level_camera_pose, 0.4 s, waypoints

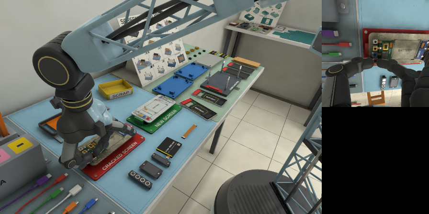R -135 441 400, 7 99 10, 58 -12 81, 5, tips 0 -16 158, 30 120 161, 0 13 161, -30 120 161. Camera 1285, 5 56 83, 100 -10 0
R466610350507599510558488581005t500500500i500500500m500500500r500500500

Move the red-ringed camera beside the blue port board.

R472606358506599509557489581002t500501499m500498499r500499501
